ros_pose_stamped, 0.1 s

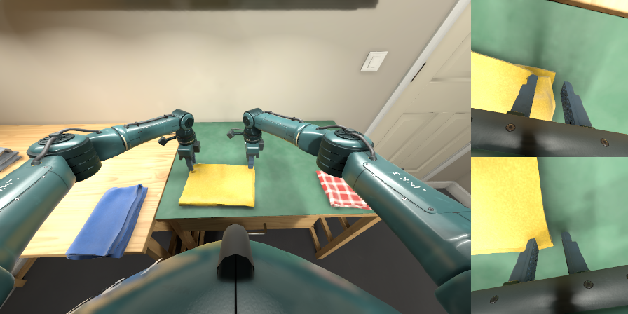R 581 -64 812, -8 -1 -100, 100 0 -8, 34. L 568 186 814, -8 2 -100, 100 0 -8, 34. Base. Head 0 45. Camera 110 0 1317, 71 0 -71, 0 -100 0
right_pose: {position: {x: 0.5811, y: -0.0639, z: 0.8119}, orientation: {x: -0.707, y: -0.706, z: 0.029, w: 0.025}}
right_gripper: {position: 0.0335}
left_pose: {position: {x: 0.5676, y: 0.1858, z: 0.8137}, orientation: {x: -0.708, y: -0.705, z: 0.020, w: 0.034}}
left_gripper: {position: 0.0345}
base: {forward: 0.0000, left: 0.0000, turn_left: 0.000}
head: {pan: 0.001, tilt: 0.787}

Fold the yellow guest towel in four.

right_pose: {position: {x: 0.5841, y: -0.0641, z: 0.8113}, orientation: {x: -0.708, y: -0.706, z: 0.027, w: 0.023}}
right_gripper: {position: 0.0395}
left_pose: {position: {x: 0.5706, y: 0.1859, z: 0.8137}, orientation: {x: -0.708, y: -0.706, z: 0.018, w: 0.032}}
left_gripper: {position: 0.0405}
base: {forward: 0.0002, left: 0.0001, turn_left: 0.000}
head: {pan: 0.002, tilt: 0.786}
